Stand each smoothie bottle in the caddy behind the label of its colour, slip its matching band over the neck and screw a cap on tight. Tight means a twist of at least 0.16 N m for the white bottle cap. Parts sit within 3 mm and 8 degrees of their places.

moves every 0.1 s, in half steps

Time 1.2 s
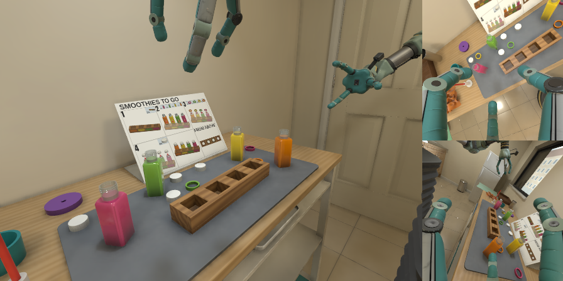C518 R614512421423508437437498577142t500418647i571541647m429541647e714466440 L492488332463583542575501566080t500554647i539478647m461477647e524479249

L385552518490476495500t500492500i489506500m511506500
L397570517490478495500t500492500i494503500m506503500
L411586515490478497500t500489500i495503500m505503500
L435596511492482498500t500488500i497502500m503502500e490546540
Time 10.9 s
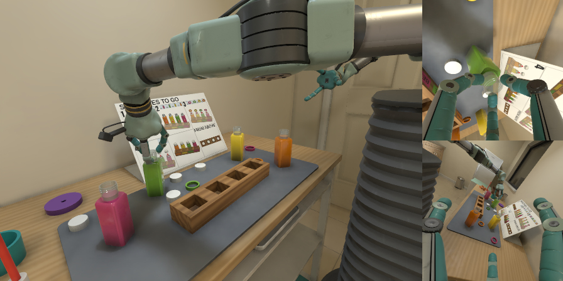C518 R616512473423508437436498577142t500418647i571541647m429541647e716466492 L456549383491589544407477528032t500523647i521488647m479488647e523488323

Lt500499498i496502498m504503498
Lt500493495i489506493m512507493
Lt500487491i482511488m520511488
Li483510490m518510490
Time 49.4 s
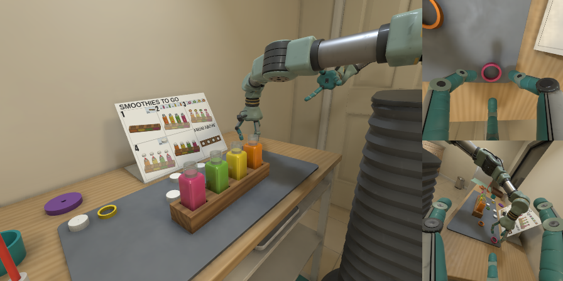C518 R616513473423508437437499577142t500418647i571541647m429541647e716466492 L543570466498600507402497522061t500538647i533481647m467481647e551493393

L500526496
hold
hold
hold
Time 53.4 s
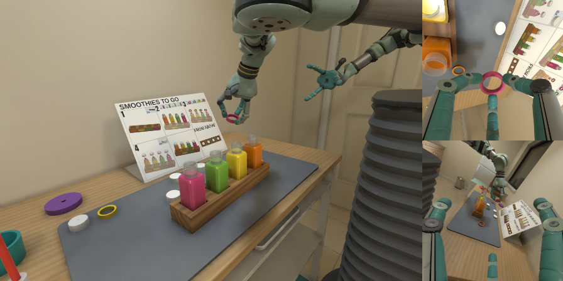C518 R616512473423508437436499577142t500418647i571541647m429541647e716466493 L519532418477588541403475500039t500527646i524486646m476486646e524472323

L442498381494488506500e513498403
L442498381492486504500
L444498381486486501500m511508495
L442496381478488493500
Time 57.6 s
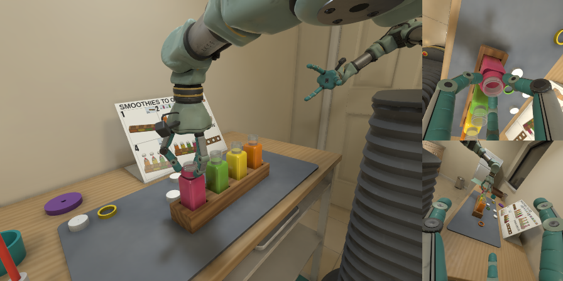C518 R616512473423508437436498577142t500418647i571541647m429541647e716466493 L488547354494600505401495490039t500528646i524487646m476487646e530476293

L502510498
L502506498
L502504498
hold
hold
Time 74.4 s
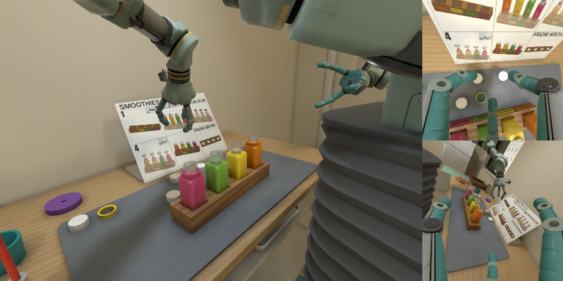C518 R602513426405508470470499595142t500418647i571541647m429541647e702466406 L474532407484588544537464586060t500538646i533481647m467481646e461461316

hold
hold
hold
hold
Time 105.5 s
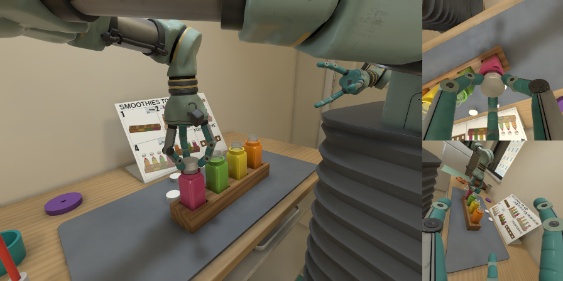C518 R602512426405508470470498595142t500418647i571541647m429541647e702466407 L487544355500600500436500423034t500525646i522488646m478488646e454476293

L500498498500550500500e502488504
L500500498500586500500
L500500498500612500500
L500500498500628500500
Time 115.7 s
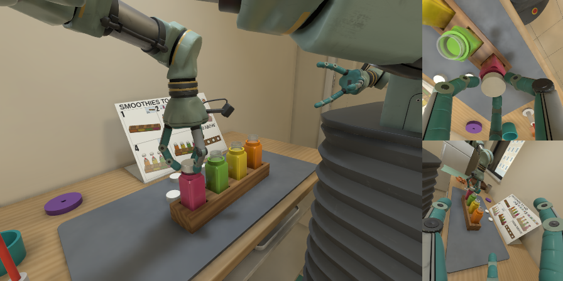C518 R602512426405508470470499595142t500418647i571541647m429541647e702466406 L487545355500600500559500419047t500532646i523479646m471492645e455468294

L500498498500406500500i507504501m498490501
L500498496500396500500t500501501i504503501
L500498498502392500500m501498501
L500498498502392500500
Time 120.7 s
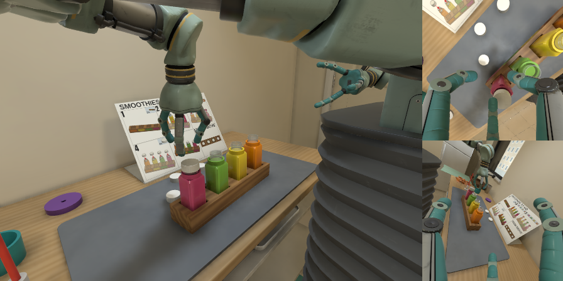C518 R602512426405508470470499595142t500418647i571541647m429541647e702466406 L483536366491597523587496549058t500537647i532481646m468482646e455472290

L459510594557408483500
L454520606544396466500e496530546
L454536612531388452500e498532574
L454556612525386445500e501538584
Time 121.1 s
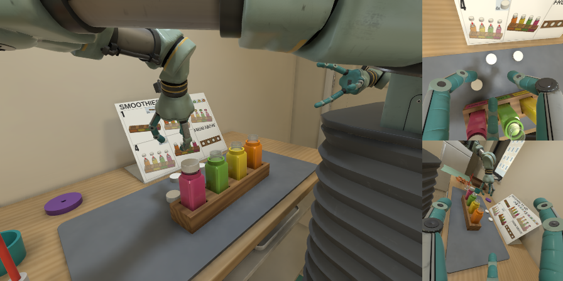C518 R602512426405508470470499595142t500418647i571541647m429541647e702466406 L474540387486589543532463587058t500537647i532481646m468482646e454478296

L461572596511388445500
L468582576489396449500
L477582555466412454500
L484580537452430463500
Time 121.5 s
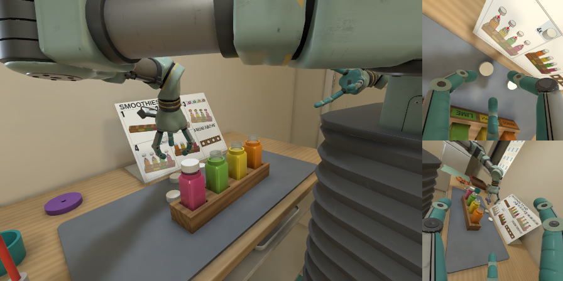C518 R602512426405508470470498595142t500418647i571541647m429541647e702466406 L468555400492596526465472590058t500537647i532481646m468482646e457485314

L491580526449450471500
L497582516457466482500
L500576508471480488500
L500560502486490495500
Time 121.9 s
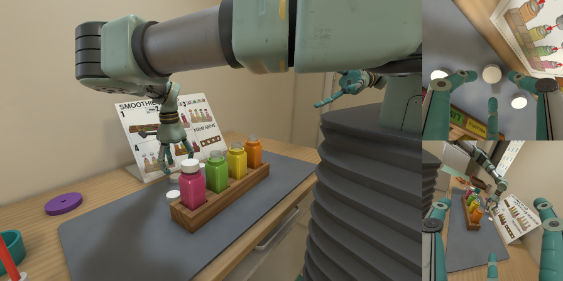C518 R602512426405508470470499595142t500418647i571541647m429541647e702466406 L468568403500600502446498584058t500537647i532481646m468482646e464490333

L498538498
hold
hold
hold
hold
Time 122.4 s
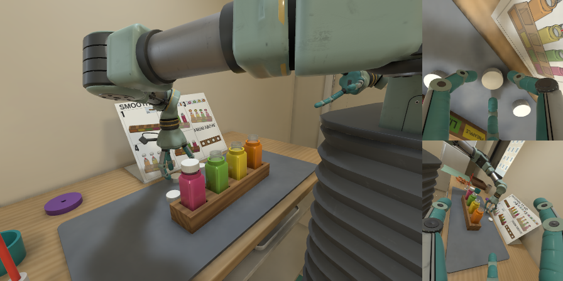C518 R602512426405508470470498595142t500418647i571541647m429541647e702466406 L468573403500600500445500584058t500537647i532481646m468482646e465493335

L500502498500500502500
L500508498
L500516496
L498520498t500497500i497502500m503501500
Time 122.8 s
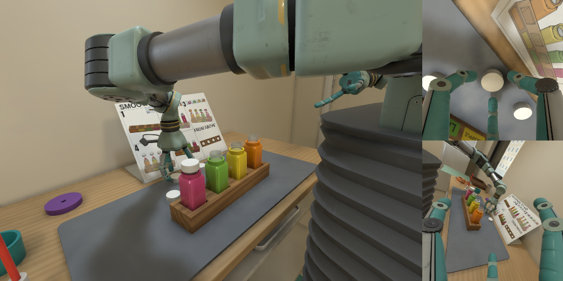C518 R602512426405508470470499595142t500418647i571541647m429541647e702466406 L468575403500600500445500583058t500537647i532481646m468482646e465494335

L498518498t500494499i493504499m507503499
L500514498t500497500i498502500m502501500
Lt500491500i493505500m508504500
L502504498t500489501i491506501m509505501
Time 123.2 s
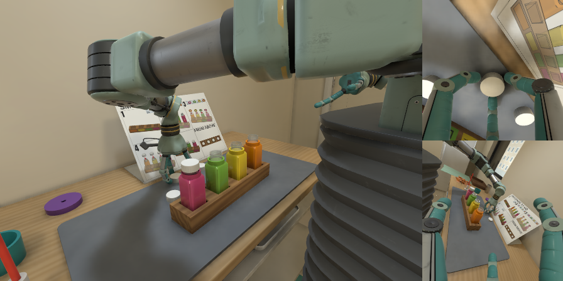C518 R602512426405508470470499595142t500418647i571541647m429541647e702466406 L467578403500600500445500583047t500531646i528484646m472484646e465496335

Lt500489500i490505500m510506500
L500500498t500497498i496502498m504503498
Lt500489494i485509492m514509492
Lt500481490i475515485m525514485
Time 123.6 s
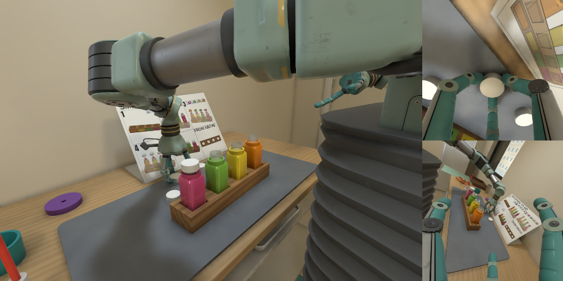C518 R602512426405508470470498595142t500418647i571541647m429541647e702466406 L468579403499600500445500583035t500525646i523487646m477487646e465496335

Lt500478489i472516483m528515483
L500492496i473515484m526515485
L500472496502498500500
L500446496506496502500
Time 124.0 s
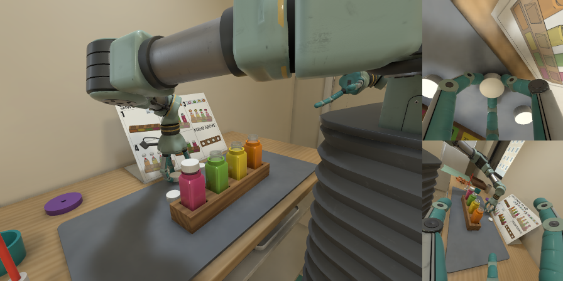C518 R602512426405508470470499595142t500418647i571541647m429541647e702466406 L468578403499600500445499583034t500524645i523488646m478487645e465496335

L502416496524486505500
L504396492542476510500
L509386488558460509500
L515386485564450505500
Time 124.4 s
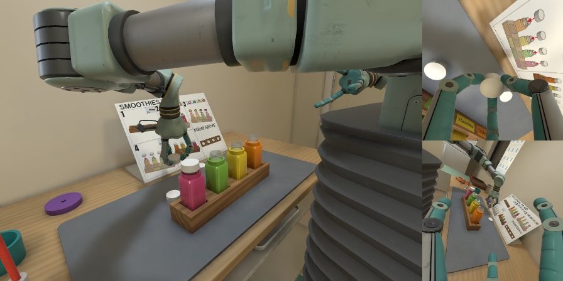C518 R602512426405508470470498595142t500418647i571541647m429541647e702466406 L468559402492596525432476570034t500524645i523488646m478487645e459489322

L529382484557436491500
L545376482545426476500
L565378479528418463500
L583392474516416455500
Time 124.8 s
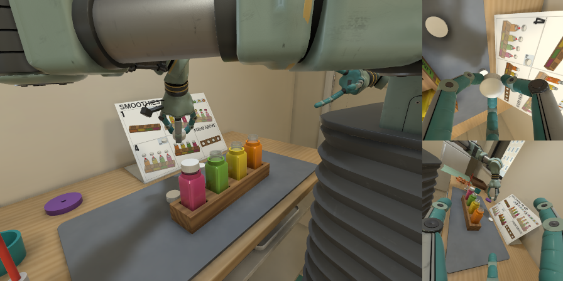C518 R602512426405508470470498595142t500418647i571541647m429541647e702466406 L475540400488589544409472532034t500524645i523488646m478487645e455486309

L604414470509418450500e503472518
L618436464503420448500t500480491i472514484m525516485
L624460463484420453500
L622480462464424456500
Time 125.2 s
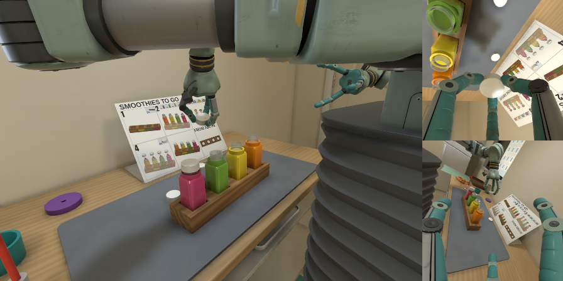C518 R602512426405508470470498595142t500418647i571541647m429541647e702466406 L497527393494592539403503477034t500524645i522487646m478487645e456482314

L614498468448436467500
L604512474439450477500
L587536479447466487500
L567554482460476492500
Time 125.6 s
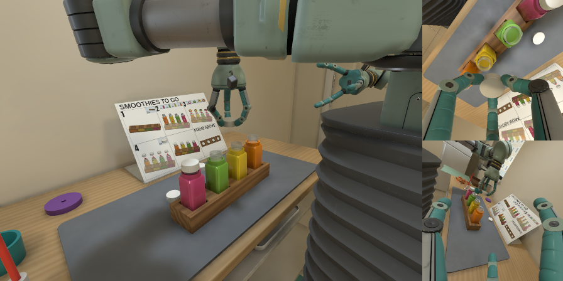C518 R602513426405508470470499595142t500418647i571541647m429541647e702466406 L514531388499600506415502448034t500524645i522487646m478487645e464479334

L539560484478488497500
L517548489t500485494i479511489m519512490
L502528494t500487494i481510490m518511491
hold
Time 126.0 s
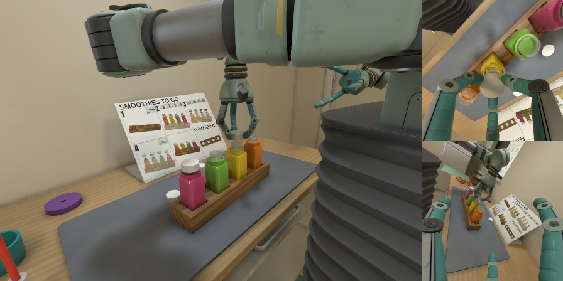C518 R602512426405508470470498595142t500418647i571541647m429541647e702466406 L518539387500600499417499445034t500525646i522487646m478488645e467485339

Lt500486494
hold
L500498498
hold
L498500496
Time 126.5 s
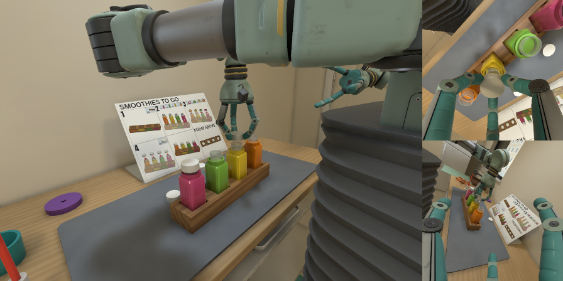C518 R602512426405508470470499595142t500418647i571541647m429541647e702466406 L518539387500600499417499445034t500525646i522488645m477488645e467485339

L498502496
L498504496
L498506498
L498508498
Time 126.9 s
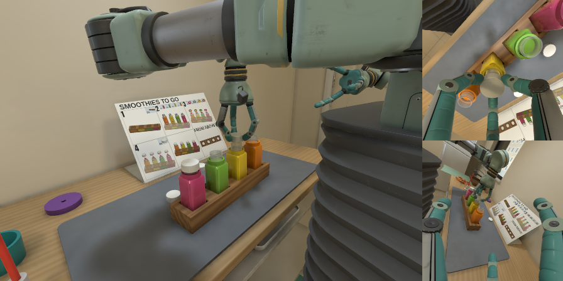C518 R602512426405508470470499595142t500418647i571541647m429541647e702466406 L518540387500600499416500445034t500525646i522488645m477488645e467486339

L498510498
L500510498
L500510496
L500512496
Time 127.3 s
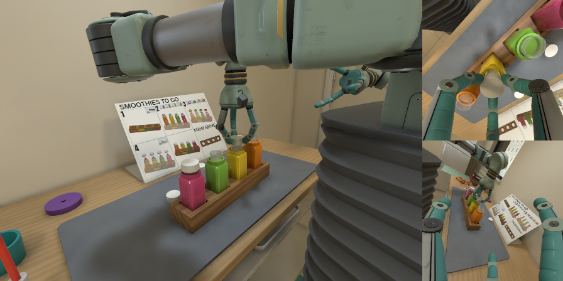C518 R602512426405508470470499595142t500418647i571541647m429541647e702466406 L518542387500600499417500445034t500525646i522488645m477488645e467487339

L500512496i481510491m519509491
L498510498
L498506498
hold
L500502498t500483493i478512489m521512490
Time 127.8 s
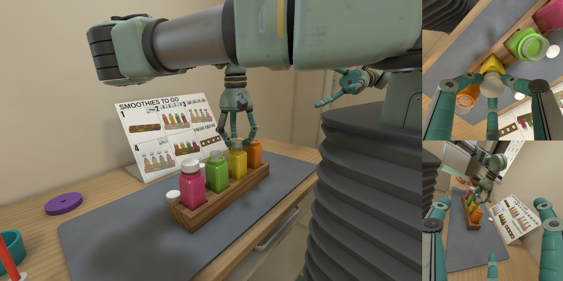C518 R602512426405508470470498595142t500418647i571541647m429541647e702466406 L518544387500600499417499445034t500525645i522488646m478487645e467488339

Lt500481491i475513486m523513487
Lt500479490i473515484m526515485
L498498498
hold
hold
L500498498
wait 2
L500500498502522500500
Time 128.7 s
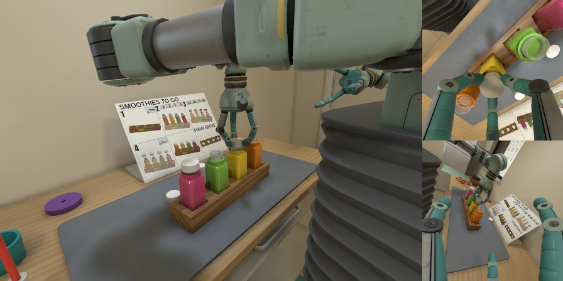C518 R602512426405508470470499595142t500418647i571541647m429541647e702466406 L518544387500600499417499445034t500524645i522488645m478487645e467488339

L500500498502550500500
L500500498500586500500
L500500498500610500500
L500500498500624498500
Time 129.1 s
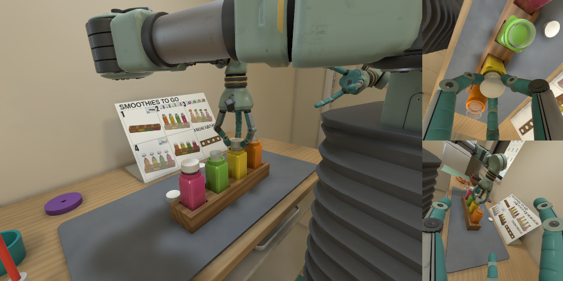C518 R602512426405508470470498595142t500418647i571541647m429541647e702466406 L518544387500600499401500485034t500524645i522488645m478488645e467485339

L500500498500628498500
L498500496500630498500
L500500496500632500500
L500500496500632500500
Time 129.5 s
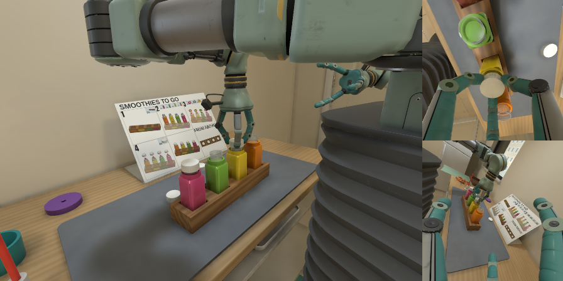C518 R602512426405508470470499595142t500418647i571541647m429541647e702466406 L518544387500600499414500551034t500524645i522488645m478488645e467480339

L500500498500630500500
L500500498500630498500
L500500498500630498500
L500500496500632498500
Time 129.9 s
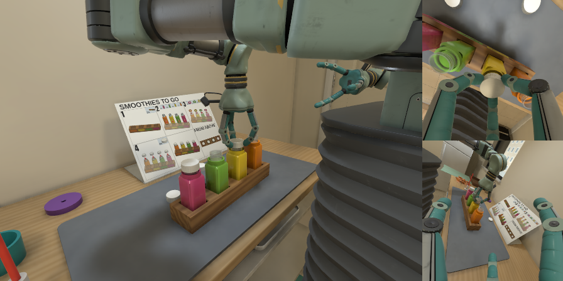C518 R602512426405508470470499595142t500418647i571541647m429541647e702466406 L518544387500600499487501599034t500524645i522488645m478488645e468475339

L498500496500632498500
L498500496500630498500
L500500498500630500500
L500500496500630500500
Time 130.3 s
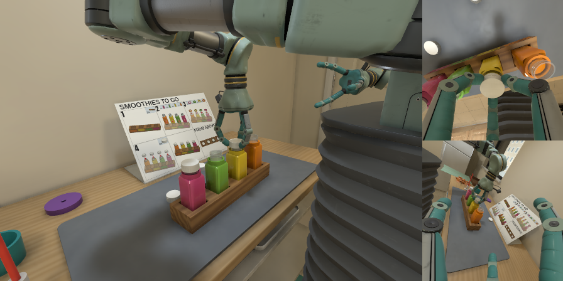C518 R602512426405508470470499595142t500418647i571541647m429541647e702466406 L518545387500600499554500584034t500524645i522488645m478488645e468471339

L500500496500632500500
L498500498500632498500
L498500498500630498500
L498500498500630498500
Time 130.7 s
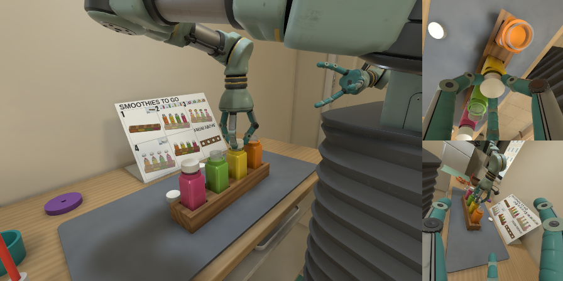C518 R602512426405508470470498595142t500418647i571541647m429541647e702466406 L518545387500600499598500520034t500524645i522488645m478488645e469467339

L498500498500630500500
L498500498500632500500
L498500498500632500500
L498500498500630500500
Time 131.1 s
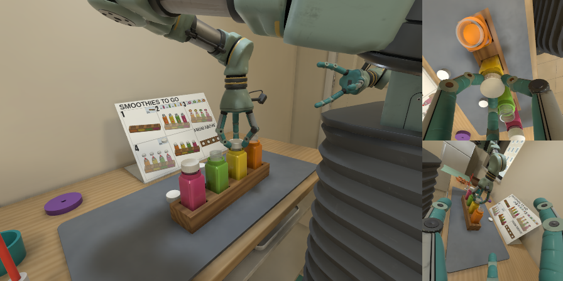C518 R602512426405508470470498595142t500418647i571541647m429541647e702466406 L518545387500600500577500436034t500524645i522488645m478488645e470464340

L498500498500626500500
L498500498500610500500
L500500498500586500500t500484494i480512490m521511490
L500498498500552500500t500495498i493504497m507504497
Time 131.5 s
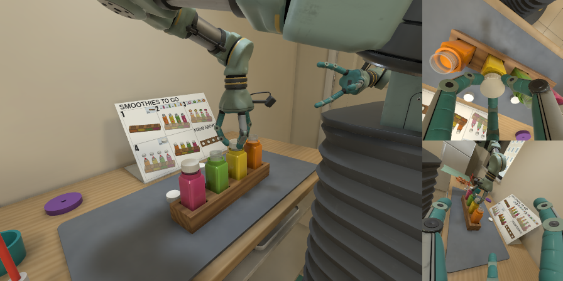C518 R602512426405508470470498595142t500418647i571541647m429541647e702466406 L518545387500600500524500403034t500524645i522488645m478488645e471461340

Lt500501500i501500500m499500500
L498498498500502500500t500502500i502499500m498499500
L498498498500490500500t500503500i502498500m498498500e502496502
L498498498500470500500t500503500i503498500m497498500
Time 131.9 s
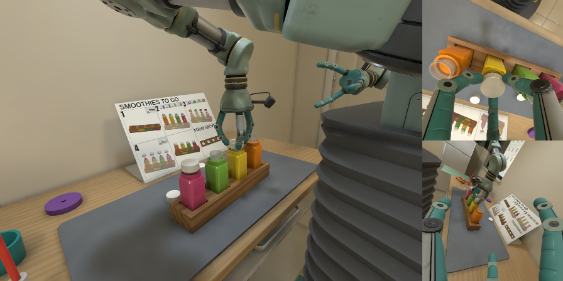C518 R602512426405508470470499595142t500418647i571541647m429541647e702466406 L518545387500600499510499401040t500528646i524487645m475487646e472460340

L500498498500448500500t500505500i504497500m496497500
L500498496500418500500i504498501m497497501
L500498496500396500500t500503501i503498501m498498501
L498498496500382500500t500502501
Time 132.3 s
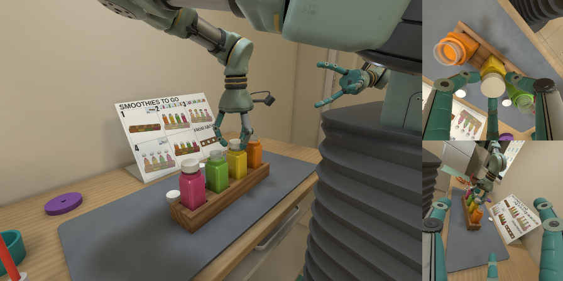C518 R602512426405508470470499595142t500418647i571541647m429541647e702466406 L518545387500600499543499410048t500532646i528484646m472484646e471461340

L498498498502378500500m499499500
L498498498502376500500
L500498496500376502500
L500498496500376500500
